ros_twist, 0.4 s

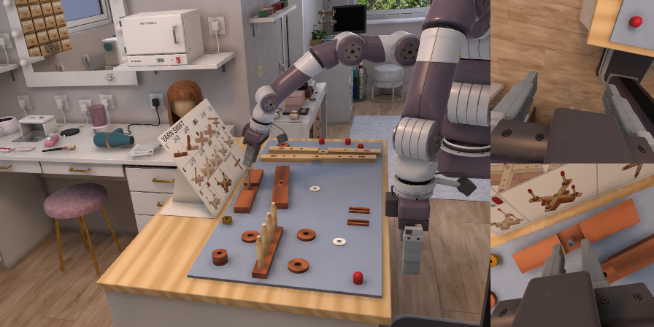R 662 -27 127, 34 -7 -94, -18 -98 1, 26. L 204 518 194, 0 0 -100, 0 -100 0, 94. Base. Camera 269 1273 703, 28 -88 -40, -96 -27 -8

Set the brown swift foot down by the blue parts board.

right_twist: {linear: {x: 0.020, y: -0.001, z: -0.006}, angular: {x: 0.01, y: -0.01, z: -0.01}}
right_gripper: {position: 0.026}
left_twist: {linear: {x: 0.000, y: 0.000, z: 0.000}, angular: {x: 0.00, y: 0.00, z: 0.00}}
left_gripper: {position: 0.094}
cmd_vel: {linear: {x: 0.000, y: 0.000}, angular: {z: 0.000}}
